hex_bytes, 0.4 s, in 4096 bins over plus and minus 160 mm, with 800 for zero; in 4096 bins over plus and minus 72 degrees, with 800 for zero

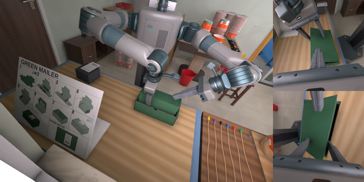R 139 471 488, 13 96 26, -35 29 -89, 78. L 252 415 446, -62 74 26, 38 0 92, 0. Base. Camera 585, 8 67 74, 99 -13 0

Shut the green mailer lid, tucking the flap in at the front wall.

80280680180080080064B7C07CB869800800800FFF800800800
